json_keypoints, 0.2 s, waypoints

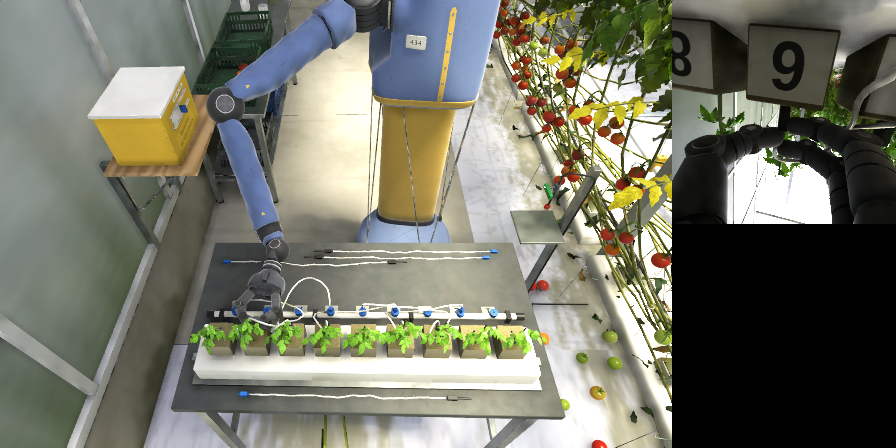R 1011 -440 970, 100 -2 -1, 2 100 -6, 0, tips 0 -12 158, 15 12 159, -15 2 159. Base. Camera 1507 -84 2056, -63 -13 -77, -15 99 -4
{"arm": {"points": [890.7, -437.0, 971.7, 1010.4, -449.8, 970.7, 1010.9, -429.9, 969.5], "thumb": [0.0, -12.2, 157.8], "index": [15.2, 11.8, 159.0], "middle": [-15.2, 2.3, 159.1]}, "base": [0.0, 0.0, 0.000]}

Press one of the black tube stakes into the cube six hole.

{"arm": {"points": [888.9, -436.7, 952.9, 1008.5, -450.2, 950.1, 1009.1, -430.2, 948.8], "thumb": [0.0, 10.8, 140.1], "index": [15.2, -9.2, 147.0], "middle": [-15.2, -16.8, 145.6]}, "base": [0.1, -0.3, 0.000]}
